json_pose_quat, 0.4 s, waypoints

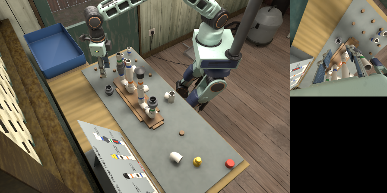R 589 273 205, -1 0 -100, -7 -100 0, 58. Base. Camera 362 1001 926, 3 -61 -79, -100 -3 -1
{"arm": {"position": [0.589, 0.273, 0.205], "rotation": [0.001, -0.999, 0.033, 0.003], "gripper": 0.058}, "base": [0.000, 0.000, 0.000]}

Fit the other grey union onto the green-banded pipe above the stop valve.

{"arm": {"position": [0.596, 0.274, 0.073], "rotation": [0.000, -0.989, 0.147, 0.001]}}
